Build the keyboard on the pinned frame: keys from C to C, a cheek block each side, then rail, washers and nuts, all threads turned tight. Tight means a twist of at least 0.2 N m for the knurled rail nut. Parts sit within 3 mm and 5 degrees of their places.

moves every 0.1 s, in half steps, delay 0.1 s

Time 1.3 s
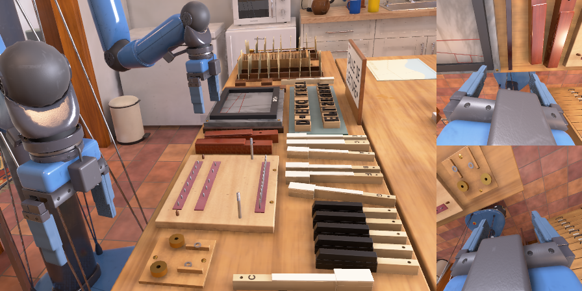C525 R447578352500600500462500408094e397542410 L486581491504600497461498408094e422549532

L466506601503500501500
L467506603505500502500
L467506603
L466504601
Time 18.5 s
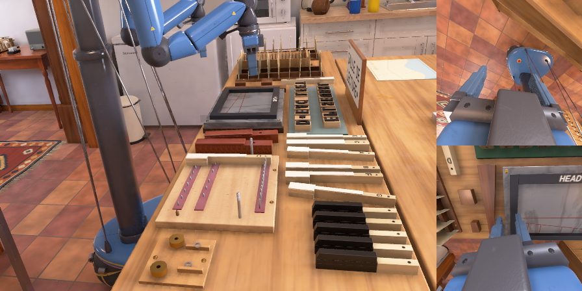C525 R525580560506600502499502400027e449550538 L476583673500600500517500401094e410548633

hold
R507500502500490500500
R515500507498478501500
R531500514496462501500
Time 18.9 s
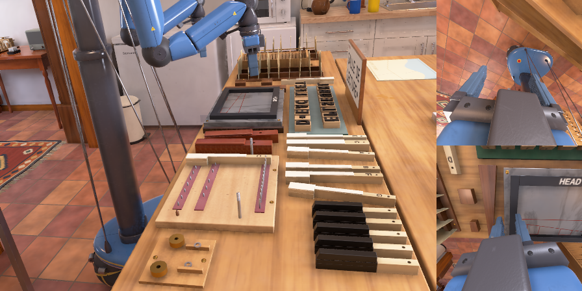C525 R525580560506600502505502400027e450549538 L476583672500600500517500401094e410548633

R544498522496442499500
R558498526496422499500
R568500529496410499500
R573500531496404501500
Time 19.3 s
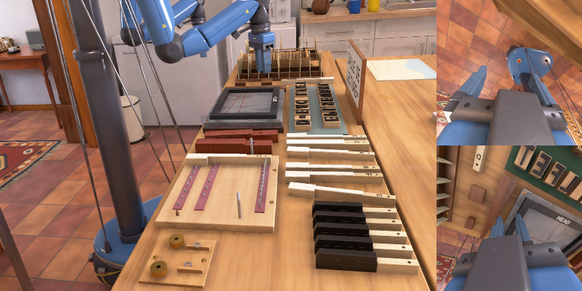C525 R536580565505600501551498414027e460548541 L476583673500600500517500401094e410548633

R574498533494402502500
R572498534496402499500
R571498532496402499500
R573498531496402499500
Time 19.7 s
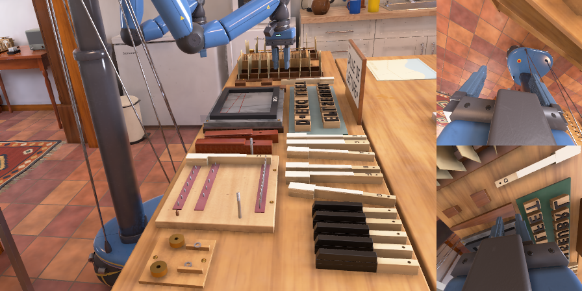C525 R552580572503600501596497471027e476543547 L476583672500600500517500401094e410548633

R574500533498402501500
R574502533498402501500
R571504532498404501500
R563514528498404501500
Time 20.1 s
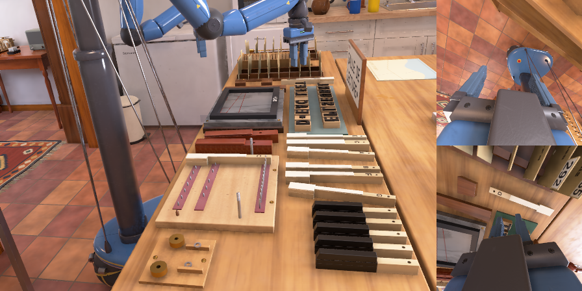C525 R569580579501600500590499543027e491534552 L476583672500600500517500401094e410548633

R553524523498402501500
R535530515500410500500
R520534508500422500500
R510530503500442500500
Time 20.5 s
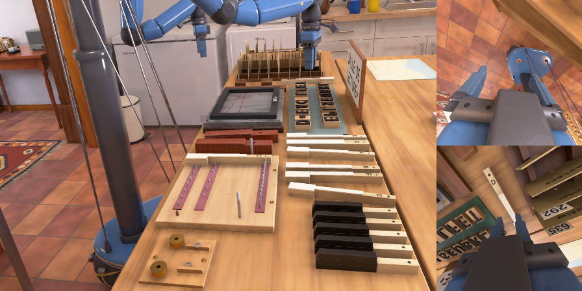C525 R579586583500600500541500591027e503525557 L476583673500600500517500401094e410548633

R503518501499464498500
R500508500501484497500
hold
R500500500500500500500
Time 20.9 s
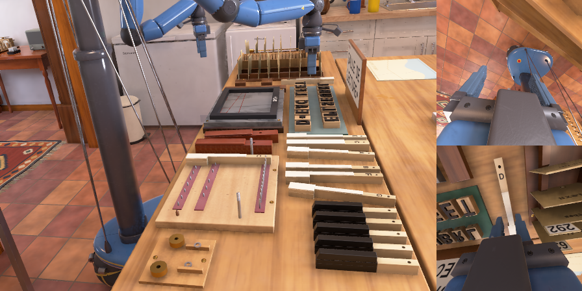C525 R580589583501600500519500598027e504523557 L476583672500600500517500401094e410548633

hold
hold
R500508500
R500516500
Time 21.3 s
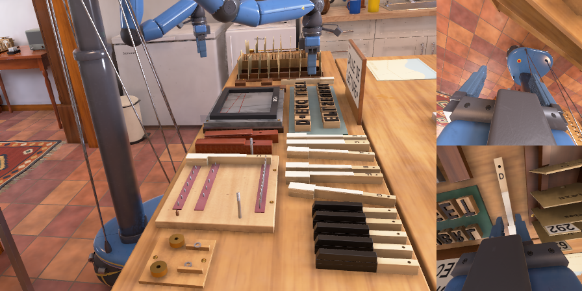C525 R580590583501600500519500598027e504523557 L476583672500600500517500401094e410548633

R500520500
R500522500501500502500
R500520500
R500514500
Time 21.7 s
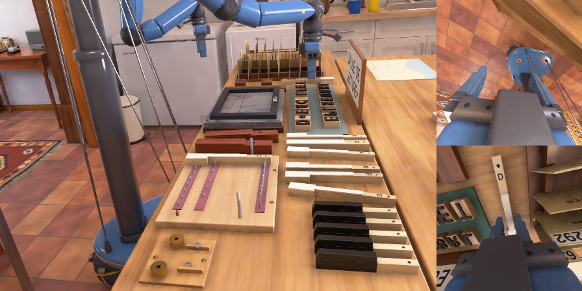C525 R580595583500600500519500598027e505522558 L476583672500600500517500401094e410548633

R500506500
hold
R500500500500500500482
hold
hold
